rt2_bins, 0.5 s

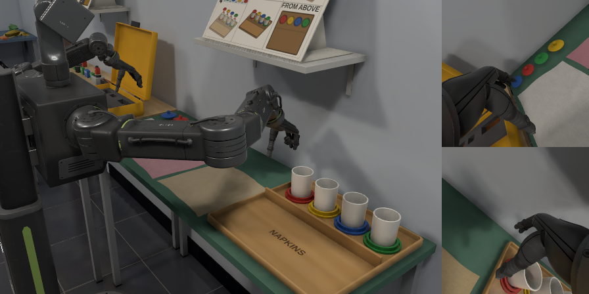R 588 -285 121, 0 0 -100, 100 1 0, 81, tips 13 -8 104, 20 87 105, 5 87 106, -9 34 55, -18 33 50. L 415 404 182, 0 0 -100, -100 0 0, 81, tips 13 10 103, 18 -89 104, 3 -90 105, -11 -90 102, -24 -88 86. Base. Camera -225 -1116 645, 53 74 -41, 81 -58 0

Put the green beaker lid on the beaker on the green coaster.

0 128 132 128 128 128 128 0 128 128 128 128 128 128 128 128 128 128 128 128 128 128 128 128 128 128 128 128 128 0 128 128 128 128 128 128 128 128 128 128 128 128 128 128 128 128 128 128
